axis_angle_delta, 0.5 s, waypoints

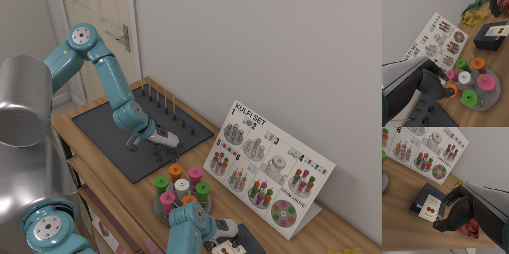R 444 -318 150, 0 0 -100, 98 -19 0, 55, tips 15 12 124, 21 82 125, 4 82 126. L 435 -5 205, 0 0 -100, -95 31 0, 13, tips 15 -27 125, 15 -67 126, 7 -44 74. Base. Camera 99 -749 1083, 37 65 -67, 87 -49 1

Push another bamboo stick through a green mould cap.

right position: 0.0 0.0 0.0; gripper: 5.6; thumb: 0.0 0.0 0.0; index: 0.0 0.0 0.0; middle: 0.0 0.0 0.0
left position: 10.1 17.5 -1.6; rotation: 0.81 0.27 0.53 0.2; gripper: 1.5; thumb: 0.0 0.1 0.0; index: 0.0 -0.1 0.0; middle: 0.0 0.0 0.0
base: 0.0 0.0 0.0
